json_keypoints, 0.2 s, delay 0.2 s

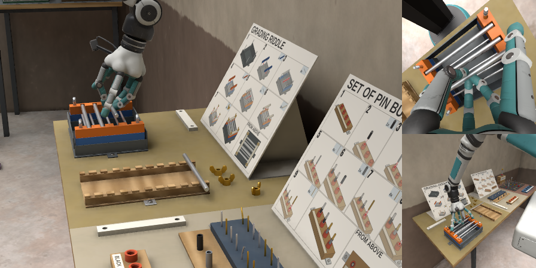R 528 43 94, -36 11 -93, 92 -9 -37, 6, tips 0 -14 147, 100 -32 140, 6 7 147, -7 8 147, -89 -29 145. Base. Camera 146 -1547 578, 34 88 -33, 93 -37 -1
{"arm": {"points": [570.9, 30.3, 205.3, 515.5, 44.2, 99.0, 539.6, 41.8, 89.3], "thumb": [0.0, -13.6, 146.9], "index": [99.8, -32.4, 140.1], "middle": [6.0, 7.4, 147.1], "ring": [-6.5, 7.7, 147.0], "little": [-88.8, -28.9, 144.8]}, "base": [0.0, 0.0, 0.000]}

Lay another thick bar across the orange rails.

{"arm": {"points": [571.0, 29.9, 199.3, 518.3, 43.5, 91.9, 536.8, 41.7, 84.5], "thumb": [0.0, -5.6, 142.9], "index": [100.5, -32.7, 139.8], "middle": [-0.1, -0.9, 141.5], "ring": [-0.7, 1.9, 142.3], "little": [-88.8, -29.1, 144.7]}}
